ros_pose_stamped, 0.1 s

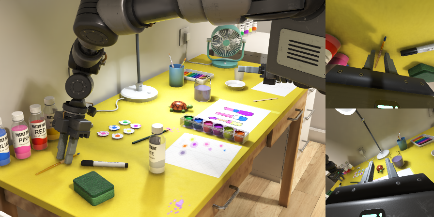R 537 -192 168, 89 46 -7, 42 -86 -29, 33. L 563 470 16, -8 33 -94, -97 -26 0, 26. Camera -398 806 591, 75 -53 -40, -57 -82 1
right_pose: {position: {x: 0.5370, y: -0.1915, z: 0.1682}, orientation: {x: -0.729, y: -0.066, z: -0.631, w: 0.256}}
right_gripper: {position: 0.0327}
left_pose: {position: {x: 0.5629, y: 0.4696, z: 0.0158}, orientation: {x: -0.781, y: 0.600, z: 0.137, w: 0.108}}
left_gripper: {position: 0.0264}

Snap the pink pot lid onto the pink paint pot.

right_pose: {position: {x: 0.5372, y: -0.1917, z: 0.1683}, orientation: {x: -0.729, y: -0.066, z: -0.632, w: 0.257}}
left_pose: {position: {x: 0.5630, y: 0.4696, z: 0.0217}, orientation: {x: -0.781, y: 0.600, z: 0.137, w: 0.108}}
